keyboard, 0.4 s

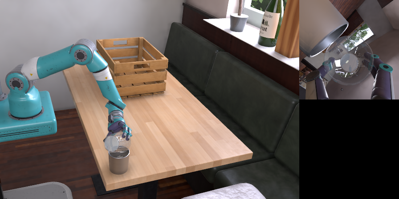R -77 706 978, 12 10 -99, 78 -62 3, 63, tips 0 -40 122, 10 39 123, -10 36 123. Camera 1600, 3 47 88, 100 -6 0

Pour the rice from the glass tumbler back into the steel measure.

> d1 r1 w1 i1 x15
